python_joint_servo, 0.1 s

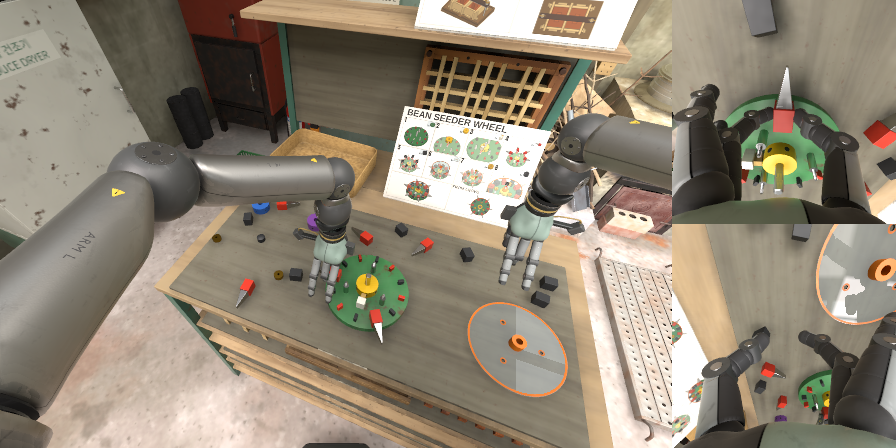R joints 98 53 -115 80 -72 8 -45, 569 -417 143, 0 0 -100, -96 29 0, 33, tips 0 -26 145, 23 102 129, 0 25 146, -23 101 131. L joints 86 3 -113 68 -68 4 -45, 566 9 62, 0 2 -100, 93 -37 -1, 18, tips 0 19 145, 23 -78 145, 0 -17 146, -23 -78 145. Torso joints 829. Base. Head 0 48. Camera 135 -3 724, 67 0 -75, 0 -100 0
right.servo_j([1.717, 0.917, -2.010, 1.404, -1.264, 0.141, -0.792])
right.gripper.move(0.033)
right.move_thumb(0.000, -0.026, 0.145)
right.move_index(0.023, 0.102, 0.129)
right.move_middle(0.000, 0.025, 0.146)
right.move_ring(-0.023, 0.101, 0.131)
left.servo_j([1.507, 0.054, -1.967, 1.193, -1.189, 0.074, -0.787])
left.gripper.move(0.018)
left.move_thumb(0.000, 0.019, 0.145)
left.move_index(0.023, -0.078, 0.145)
left.move_middle(0.000, -0.017, 0.146)
left.move_ring(-0.023, -0.078, 0.145)
torso.move(0.829)
base.move(0.000, 0.000, 0.000)
head.move(0.001, 0.837)

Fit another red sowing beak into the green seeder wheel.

right.servo_j([1.716, 0.916, -2.010, 1.402, -1.264, 0.141, -0.792])
right.gripper.move(0.034)
right.move_thumb(0.000, -0.027, 0.145)
right.move_middle(0.000, 0.024, 0.146)
right.move_ring(-0.023, 0.104, 0.128)
left.servo_j([1.506, 0.056, -1.968, 1.194, -1.187, 0.071, -0.787])
left.gripper.move(0.020)
left.move_thumb(0.000, 0.020, 0.145)
left.move_index(0.023, -0.079, 0.145)
left.move_middle(0.000, -0.019, 0.146)
base.move(0.000, 0.000, 0.001)
